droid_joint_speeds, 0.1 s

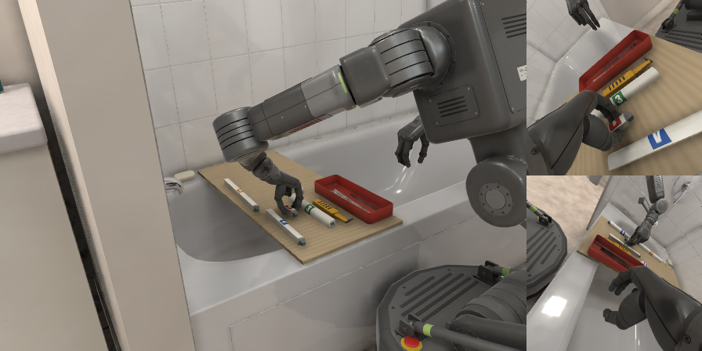R joints 17 43 -9 123 68 -76 -47, 398 -208 114, 0 0 -100, 27 96 0, 34, tips 15 22 124, 24 71 125, 6 71 125, -10 40 66, -21 39 59. L joints 84 42 -93 76 115 -49 -82, 538 176 34, -1 0 -100, 10 99 0, 18, tips 15 -29 124, 24 -63 125, 6 -61 125, -10 -43 56, -22 -42 51. Torso joints 52. Base. Camera -392 860 660, 77 -50 -41, -57 -82 -8

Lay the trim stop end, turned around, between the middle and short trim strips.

[0.00, 0.00, 0.00, 0.00, 0.00, 0.00, 0.00, 0.64, 0.000, 0.000, 0.000, 0.000, 0.000, 0.000, 0.000, 0.000, 0.000, 0.000, 0.000, 0.000, 0.000, 0.000, 0.000, -0.01, 0.01, 0.01, -0.01, 0.00, 0.00, -0.01, 0.80, 0.000, 0.000, 0.000, 0.000, 0.000, 0.000, 0.000, 0.000, 0.000, 0.000, 0.000, 0.000, 0.000, 0.000, 0.000, 0.000, 0.000, 0.000, 0.00]
